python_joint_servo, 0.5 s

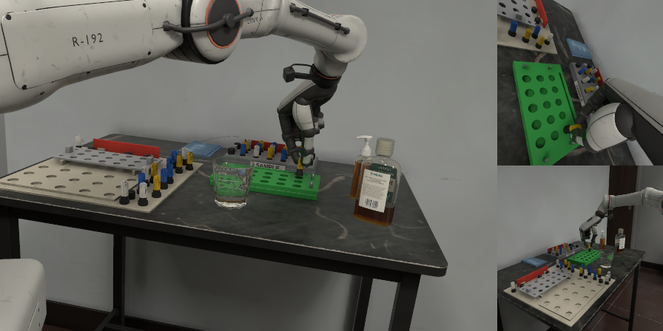R joints 49 71 25 6 76 -96, 669 -570 821, -5 -19 -98, 96 25 -10, 0, tips 21 53 177, 22 84 178, 9 62 99, -14 58 88, -30 56 80. Torso joints 429. Base. Camera -288 -203 1078, 93 -24 -27, -22 -97 9
arm.servo_j([0.857, 1.237, 0.436, 0.103, 1.318, -1.682])
arm.gripper.move(0.000)
arm.move_thumb(0.021, 0.053, 0.177)
arm.move_index(0.022, 0.084, 0.178)
arm.move_middle(0.009, 0.062, 0.099)
arm.move_ring(-0.014, 0.058, 0.088)
arm.move_little(-0.030, 0.056, 0.080)
torso.move(0.429)
base.move(0.000, 0.000, 0.000)

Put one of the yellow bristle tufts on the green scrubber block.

arm.servo_j([0.855, 1.351, 0.246, 0.058, 1.401, -1.673])
arm.move_thumb(0.022, 0.057, 0.176)
arm.move_index(0.023, 0.081, 0.177)
arm.move_ring(-0.014, 0.058, 0.087)
arm.move_little(-0.029, 0.056, 0.080)
